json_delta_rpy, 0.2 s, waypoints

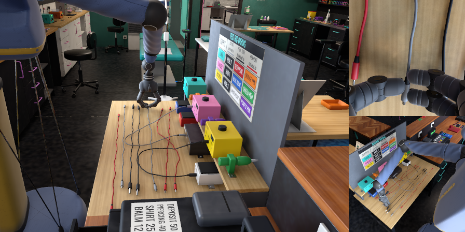R 698 36 821, 1 1 -100, -97 23 -1, 2, tips 0 -14 159, 15 10 160, -15 11 160. Base. Camera 304 -1469 1501, 32 85 -43, 94 -33 5

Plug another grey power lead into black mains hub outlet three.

{"arm": {"position": {"x": -4.8, "y": -46.8, "z": 79.9}, "rotation": {"roll": 0.6, "pitch": 0.2, "yaw": -14.7}, "grip": 0.00, "thumb": {"thumb_x": 0.0, "thumb_y": 8.2, "thumb_z": -4.9}, "index": {"index_x": 0.0, "index_y": -4.0, "index_z": -2.0}, "middle": {"middle_x": 0.0, "middle_y": -5.0, "middle_z": -2.1}}, "base": {"forward": -0.2, "left": 0.1, "turn_left": 0.0}}
